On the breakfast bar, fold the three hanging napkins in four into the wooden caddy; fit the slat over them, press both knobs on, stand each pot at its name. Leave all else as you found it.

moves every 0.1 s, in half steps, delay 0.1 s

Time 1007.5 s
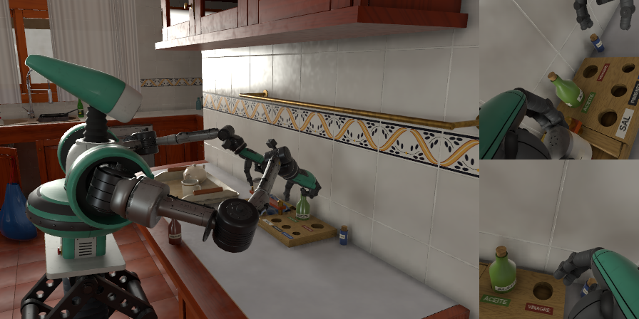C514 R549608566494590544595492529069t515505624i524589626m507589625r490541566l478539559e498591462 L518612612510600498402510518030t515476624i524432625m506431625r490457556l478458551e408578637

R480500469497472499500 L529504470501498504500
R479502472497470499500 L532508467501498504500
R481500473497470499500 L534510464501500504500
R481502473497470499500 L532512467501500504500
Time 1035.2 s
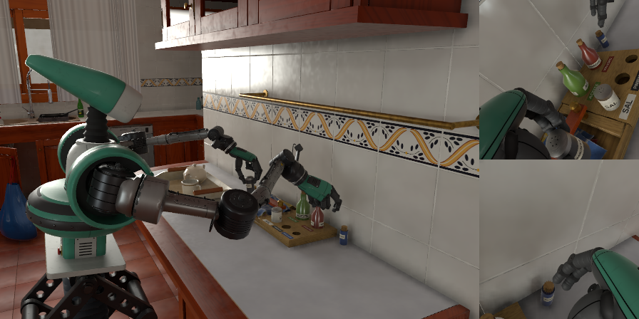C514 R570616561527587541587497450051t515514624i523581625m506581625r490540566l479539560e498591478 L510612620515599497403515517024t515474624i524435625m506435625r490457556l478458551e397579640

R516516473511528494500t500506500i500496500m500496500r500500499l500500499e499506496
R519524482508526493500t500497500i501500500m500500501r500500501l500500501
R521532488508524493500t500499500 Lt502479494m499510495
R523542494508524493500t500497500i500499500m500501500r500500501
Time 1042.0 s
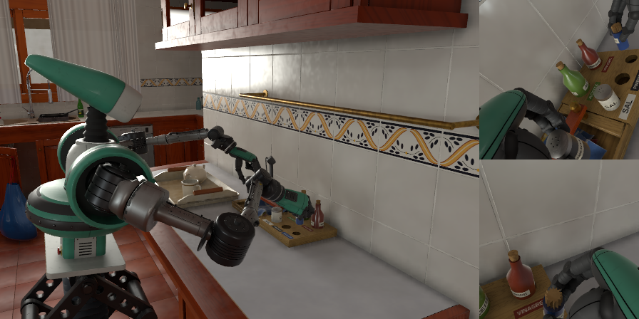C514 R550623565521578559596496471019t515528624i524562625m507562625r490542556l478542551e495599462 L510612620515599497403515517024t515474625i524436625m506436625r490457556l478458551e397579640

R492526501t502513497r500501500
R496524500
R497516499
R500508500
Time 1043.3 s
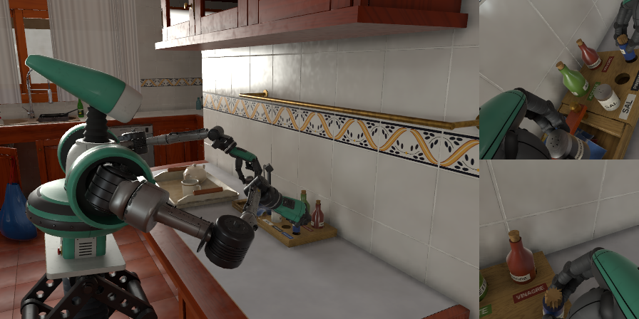C514 R548630566519580556596497472019t516528624i524562625m507562625r490543556l478542551e494601463 L510612620515599497403515517024t515474624i524435625m506436625r490457556l478458551e397579640

R501506497
R499506498
R500506500
R500506500
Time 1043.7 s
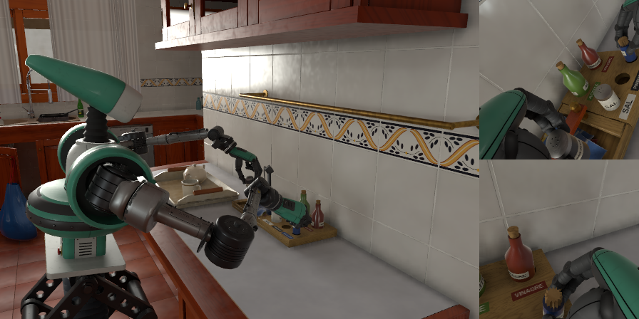C514 R549632566519581556596496472019t516528624i524562625m507562625r490543556l478542551e494602463 L510612620515599497403515517024t515474624i524435625m506436625r490457556l478458551e397579640

R500508500
R500506500
R498504501
R497502499
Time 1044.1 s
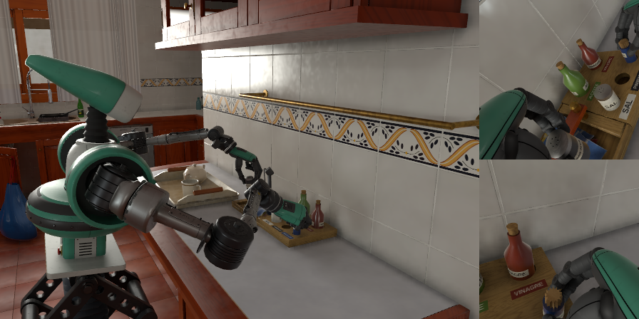C514 R549633566519581556596496472019t516528624i524562625m507562625r490543556l478542551e494602463 L510612620515599497403515517024t515474624i524436625m506436625r490457556l478458551e397579640

hold
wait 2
R500500500
R500502500
R500506500
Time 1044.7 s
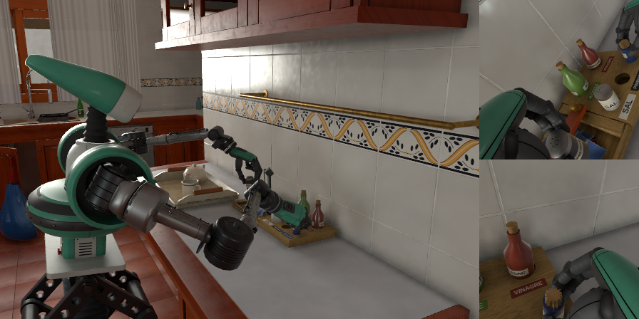C514 R549634566519581556596496472019t516528624i524562625m507562625r490543556l478542551e494603463 L510612620515599497403515517024t515474624i524436625m506436625r490457556l478458551e397579640

R500508500
R500508500
R500506500
R499504498
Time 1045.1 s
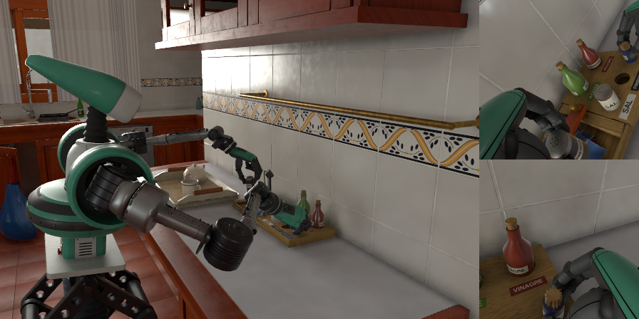C514 R549635566519581556596497472019t516528624i524562625m507562625r490543556l478542551e493603463 L510612620515599497403515517024t515474624i524436625m506436625r490457556l478458551e397579640

R499502498
hold
R500502500
hold
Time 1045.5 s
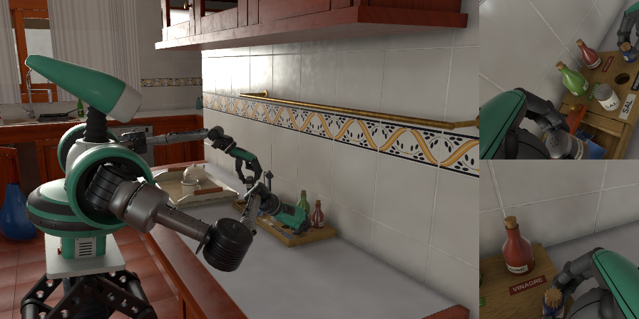C514 R549636566519581556596496472019t516528624i524562625m507562625r490543556l478542551e493603463 L510612620515599497403515517024t515474624i524436625m506436625r490457556l478458551e397579640

hold
Rt500510498i499495499m499495498
Rt500503499i500498499m500498499
Rt500499500i500501500m500501500
Rt500499500
Rt500498500i500502500m500502500
Rt500498500i500503500m500503500
Rt500495500i500507500m500508500r500499501l500499501
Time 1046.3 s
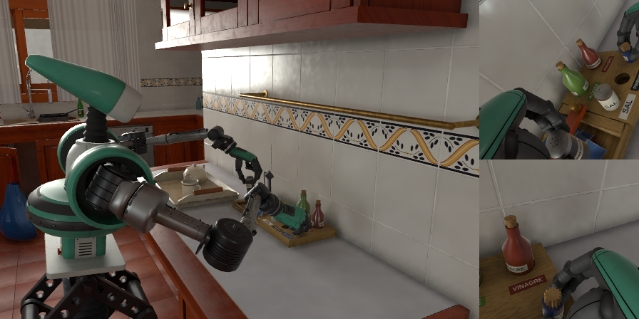C514 R549636566519581556596497472023t516526624i524564626m507563625r490543556l478542551e493604463 L510612620515599497403515517024t515474624i524436625m506436625r490457556l478458551e397579640

Rt499490500i500512500m500512500r500499502
Rt499493500m500510500r500498506l501498505
Rr500499504l501499504
Rr500499507
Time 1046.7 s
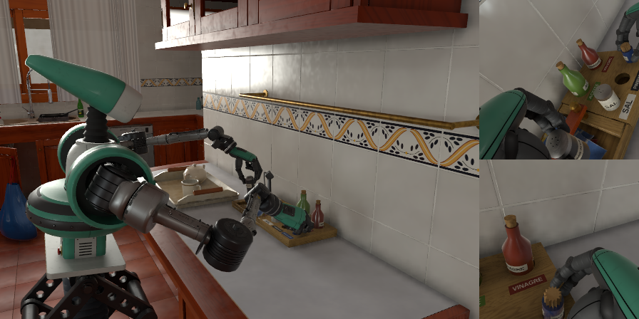C514 R549636566519581556596497472042t516517624i524575625m507575625r490542558l478540553e493604463 L510612620515599497403515517024t515474624i524436625m506436625r490457556l478458551e397579640

Rl501499503
Rr500499503
Rr500500502l500499503
hold
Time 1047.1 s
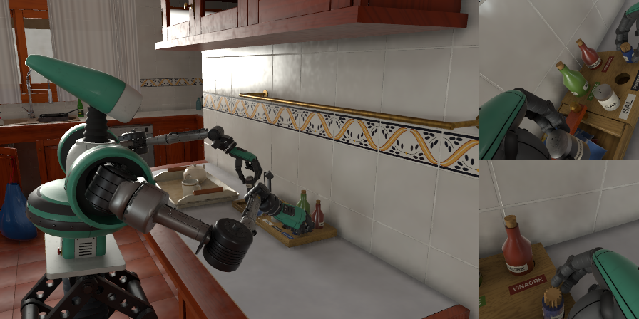C514 R549636566519581556596496472044t515517624i524576625m507576625r490540565l479538558e493604463 L510612620515599497403515517024t515474624i524436625m506436625r490457556l478458551e397579640

hold
R497494497l500501501 Lt503478494m500509497
R496488495
R496478489 L501498497
R494470485e504484483
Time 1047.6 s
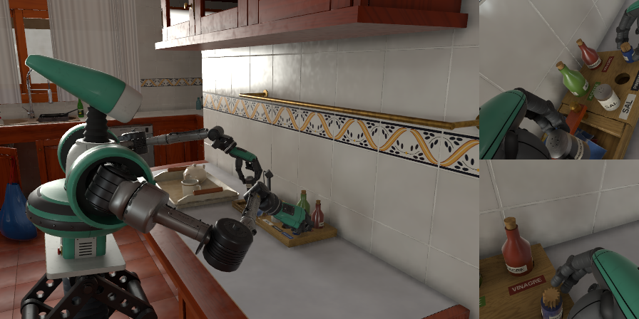C514 R548635565519581556596496472044t515517624i524576625m507576625r490540566l478539559e493603463 L510612620515599497403515517024t515474625i524435625m506436625r490457556l478458551e397579640

R493468481 L504498494
R492470478i500501500m500501500 L505498492
R493470475 L505500492
R494472472500498500500t500498500i500503500m500503500 L507498489
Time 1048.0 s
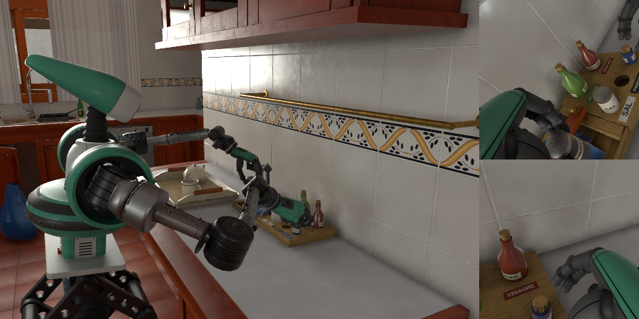C514 R547628561519581556596496472045t515517624i524577625m507577625r490540566l478539560e494601459 L511612619515599497403515517024t515474625i524435625m506436625r490457556l478458551e398579640

R493474469500492500500 L513498482
R494476462500484500500t500497500 L521494475501500502500
R494478455501476502500t500497500i500502500m500502500 L528492466501500504500
R494478451501470502500 L534490460501500504500
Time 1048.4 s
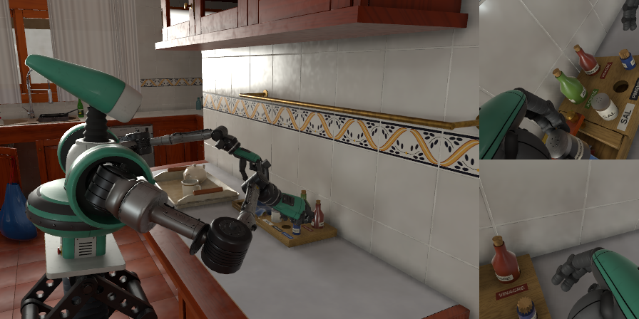C514 R545623554515581557598496480050t515514624i524579625m507580625r490540566l478539560e493598451 L514611615514599497403514517024t515474625i524435625m506436625r490457556l478458551e402579639

R496478450500464500500t500496500i500504500m500504500 L538492454500500504500
R497480452499460498500t500498500i500502500m500502500 L539492451500500506500
R497482456499462498500t500496500i500504500m500504500 L541492450502500506500
R497484463499464498500t500498500i500502500m500502500 L541496450502500506500
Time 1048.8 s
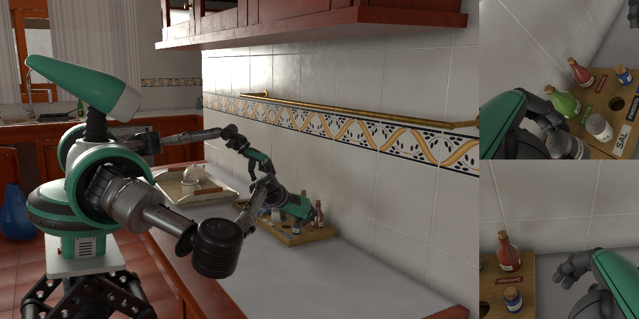C514 R544619544500581559600495506056t515511624i524582625m507583625r490540566l478539560e489592436 L522610606510599498402510517024t515474625i524435625m506436625r490457556l478458551e412578635

R498486471501466497500t500495500i500505500m500505500 L541502449501500504500e552488468
R499488475499466496500t500498500i500502500m500502500e488474473 L540504447501500504500
R500490477499466496500t500494500i500506500m500506500 L543510443501500504500
R499490481499466496500t500498500i500502500m500502500 L545518443501500504500
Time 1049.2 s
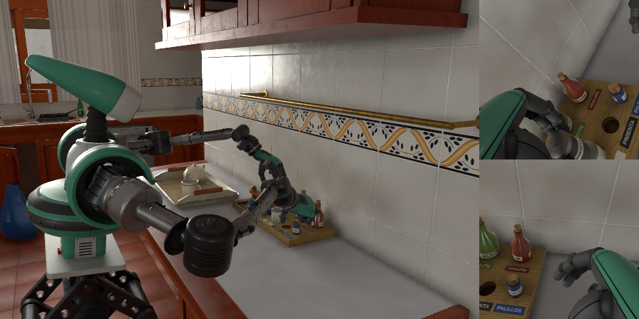C514 R543616538488582556595493530064t515507624i524587625m507587625r490540566l478539560e485587428 L531611595506600499402506517024t515474625i524435625m506436625r490457556l478458551e423576628

R498494484497468497500t500493500i500507500m500507500 L544526445501500504500
R499492485496472495500t500497500i500502500m499502500 L538526452501498504500
R498494488497478497500t500493500i500507500m499507500 L525524465
R497496493497482497500t500497500i499503500m500503500 L516524479500500500500
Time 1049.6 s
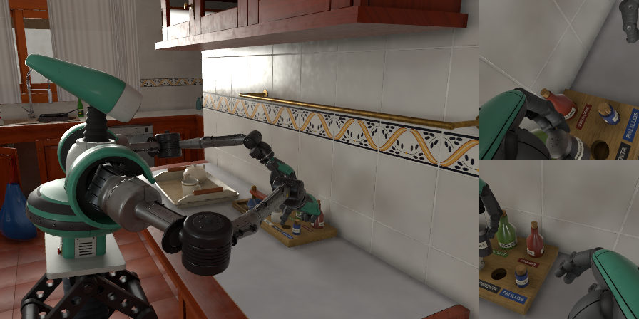C514 R542615535479583551586491550075t515502625i524592626m506592626r490540566l478539560e485585427 L539616584503600500401503517024t515474625i524435625m506436625r490457556l478458551e434576617

R498498494499486498500t500493500i499507500m500507500 L507524491
R499498496499490498500t500497500i500503500m500503500 L504526494
R499500496498492501500t500494500i500506500m500506500 L502528495
R497500497498492501500i500503500 L502528495
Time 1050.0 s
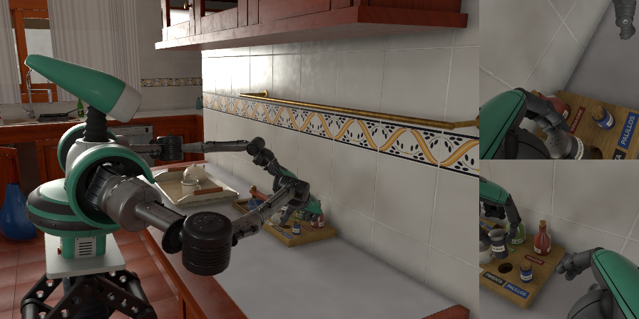C514 R542614533475584548581491558088t515495625i524599626m506598626r490540566l478539560e485585427 L541621582503600500402503517024t515474625i524435625m506436625r490457556l478458551e436579614

Rt500494499i500505499m500506500 L501530497
R499500498499496498500t500497499i500502499 L502528499
Rt500497499i500503499m500504500 L502522499
L500514500
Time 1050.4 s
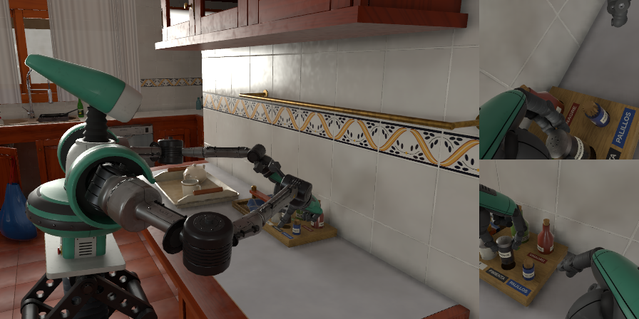C514 R542615533474585547579491561096t515489623i524603625m506605626r490540566l478539560e485586427 L542627581503600500402503517024t515474625i524435625m506436625r490457556l478458551e436582613

hold
Rt500499500
hold
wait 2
L500500500
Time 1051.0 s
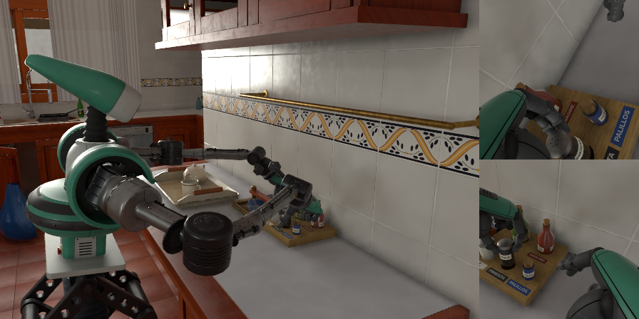C514 R542615533474585547579491561096t515488623i524606624m506606626r490540566l478539560e485586427 L542629581503600500402503517024t515474625i524435625m506436625r490457556l478458551e436583613

L501504502501500502500
L501506502
L499506503
L499506503
L499506503
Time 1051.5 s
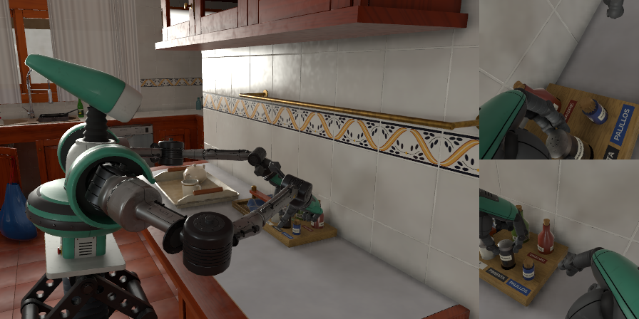C514 R542615533474585547579491561096t515488623i524606624m506606626r490540566l478539560e485586427 L542630582502600500402502518024t515474625i524435625m506436625r490457556l478458551e437583613

L500506500
L500506500
L500508500
L500508500e503494501
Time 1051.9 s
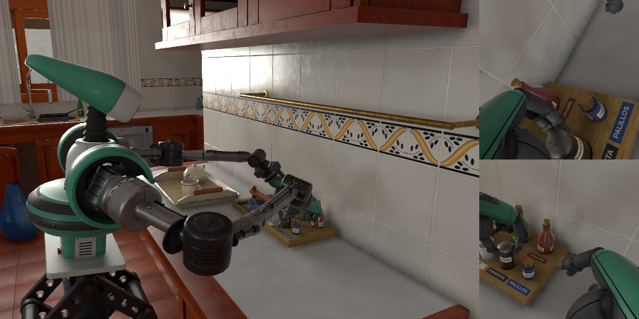C514 R542615533474585547579491561096t515488623i524606624m506606626r490540566l478539560e485586427 L542631582502600500402502517024t515474625i524435625m506436625r490457556l478458551e437584613

L500506500e502496499
L498504501
hold
hold
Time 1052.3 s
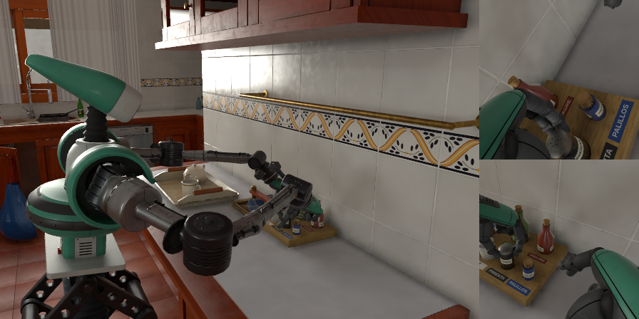C514 R542614533474585547579491561096t515488623i524606624m506606626r490540566l478539560e485585427 L542633582502600500402502517024t515474625i524435625m506436625r490457556l478458551e437584613

hold
L500500500
L500502500
L500504500
L500506500
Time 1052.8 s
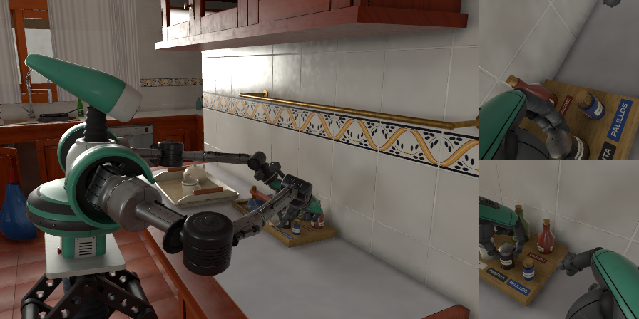C514 R542615533474585547579491561096t515488623i524606624m506606626r490540566l478539560e485585427 L542634582502600500402502517024t515474625i524435625m506436625r490457556l478458551e437584613

L500508500
L499508498
L499506498
hold
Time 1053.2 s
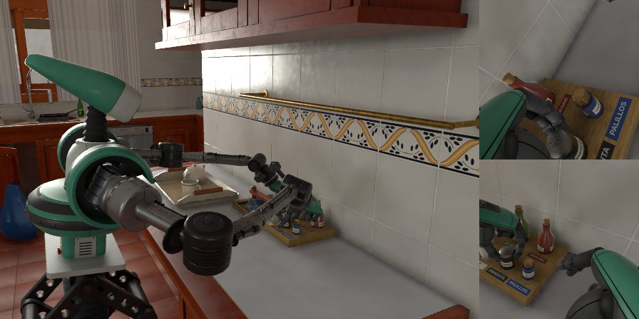C514 R542615533474585547579491561096t515488623i524606624m506606626r490540566l478539560e485585427 L542635582502600500402502517024t515474625i524435625m506436625r490457556l478458551e437585612

L498502501
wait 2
Lt501489497i499506498m500505498
Lt500501500i500501500m500501500
Li500499500m500499500
Lt500501500i500498500m500498500
Lt500501500i500498500m500498500
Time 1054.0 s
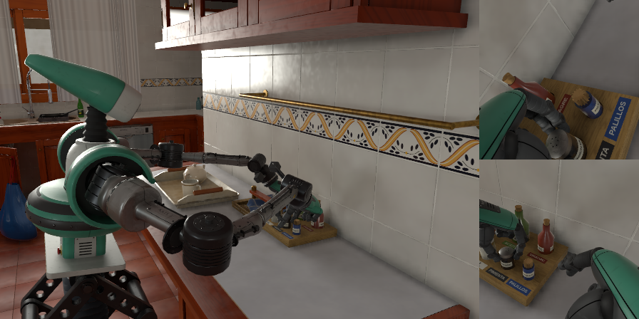C514 R542615533474585547579491561096t515488623i524606624m506606626r490540566l478539560e485585427 L542635582503600500402502517027t515476625i524434626m506434625r490457556l478458551e437585613

L500502500t500502500i500497500m500497500
Lt500507500i500492500m500491500r500501504l500501503
Lt500509500i500489500m500489500
Lr500502507l501502506
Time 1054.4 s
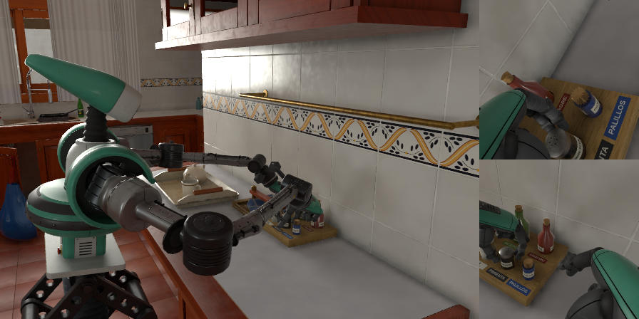C514 R542615533474585547579491561096t515488623i524606624m506606626r490540566l478539560e485585427 L542636582502600500402502517038t515480625i524428626m506428625r490458558l478459552e437585612

Ll500501503
Lt501501500r499500503l500500503
Lr500500502l500500502
Lr500500502
hold
Lr500500502l501500501
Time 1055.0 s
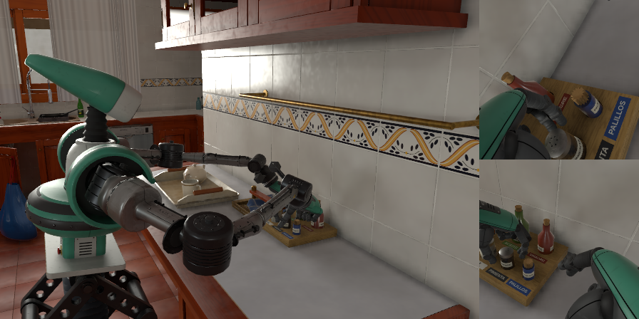C514 R542615533474585547579491561096t515488623i524606624m506606626r490540566l478539560e485585427 L542636582502600500402502517049t515485625i524421626m506422625r490459565l478460558e437585612

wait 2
L500494500l500501501
L500486500
L500474500
L498464501
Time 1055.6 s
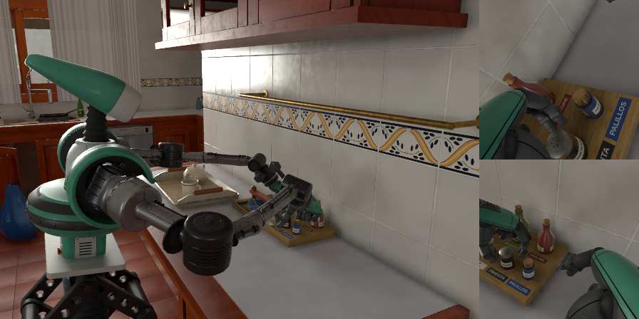C514 R542615533474585547579491561096t515488623i524606624m506606626r490540566l478539560e485585427 L542635582502600500402502517049t515485625i524421626m506422625r490459566l479461559e437584612

L498458501
L498456501t500501500i500499500m500498500
L496456501
L491454503500498500500t500502500i500498500m500497500
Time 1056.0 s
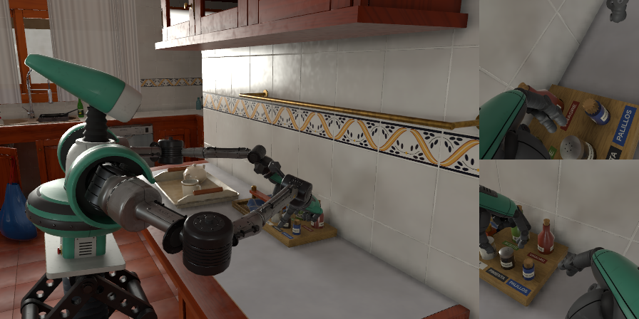C514 R542615533474585547579491561096t515488623i524606624m506606626r490540566l478539560e485585427 L542627582503600500402502517050t515486625i524421626m506421625r490459566l479461560e437581613

L473450512499496498500t500503500i500497500m500497500e478476532
L453448524500494494500m500498500e459478551
L437446536499494492500t500505500i500495500m500496500e439482565
L426448542498492490500t500502500i500498500m500498500
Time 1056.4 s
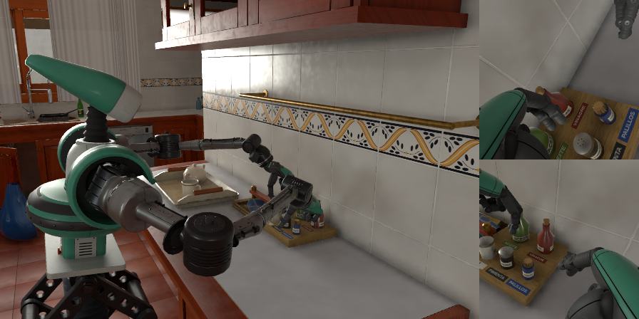C514 R542615533474584547579491561096t515488623i524606624m506606626r490540566l478539560e485586427 L537617585505600500401505515055t515488625i524418626m506418625r490459566l479461560e432577620

L423458546497490493500t500505500i500495500m500495500
L425468545497490493500t500502500i500498500m500498500
L431478545498490494500t500506500i500494500m500494500
L436484545500490494500t500503500i500497500m500497500
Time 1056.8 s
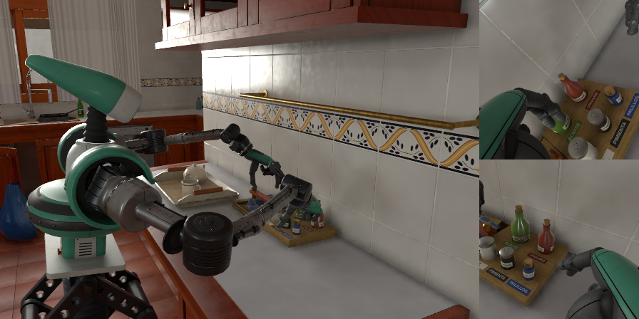C514 R542615533474585547579491561096t515488623i524606624m506606626r490540566l478539560e485586427 L522608593512599499401512508064t515492625i524414626m506413625r490459566l479461560e416575633

L438488546500490494500t500507500i500493500m500493500
L438488546500490494500t500503500i500497500m500497500e425494528
L437490549500490496500t500507500i500494500m500494500e424492524
L438490551500490496500t500504500i500497500m500497500e422494519
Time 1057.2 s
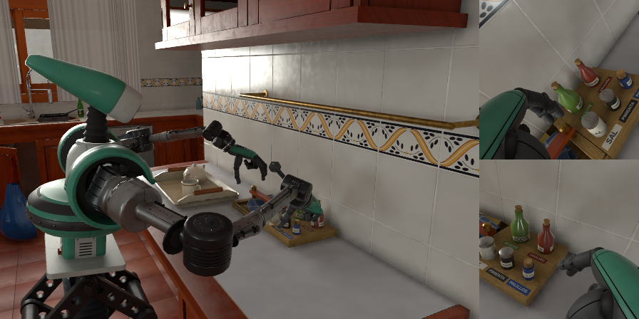C514 R542615533474585547579491561096t515488623i524606624m506606626r490540566l478539560e485586427 L509605603517598500402517501076t515498625i524407626m506407626r490459566l479461560e401575640

L439492555500488494500t500507500i500494500m500494500e422496514
L439492555500488494500t500503500e418494509
R497502499 L438498557500488496500t500505500i500494500m500494500
L439492559502486495500
